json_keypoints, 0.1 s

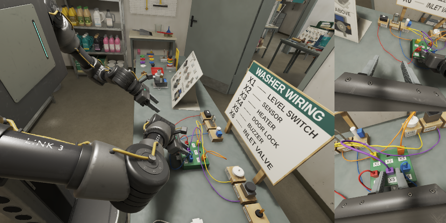R 605 4 58, 72 1 -70, 1 -100 1, 30. L 480 203 168, 71 0 -70, -1 -100 -1, 63. Base. Camera 410 -427 638, 16 77 -62, 99 -13 8
{"right": {"points": [518.8, 3.6, 141.8, 604.3, 29.1, 57.8, 605.1, -20.6, 58.2]}, "left": {"points": [394.8, 203.2, 252.0, 479.8, 161.9, 167.2, 480.3, 244.7, 167.8]}, "base": [0.0, 0.0, 0.000]}

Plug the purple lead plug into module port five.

{"right": {"points": [508.9, 2.9, 150.6, 594.5, 28.5, 66.6, 595.2, -21.2, 67.0]}, "left": {"points": [395.1, 202.9, 251.9, 480.1, 161.8, 167.1, 480.5, 244.5, 167.7]}, "base": [0.2, 0.0, 0.000]}
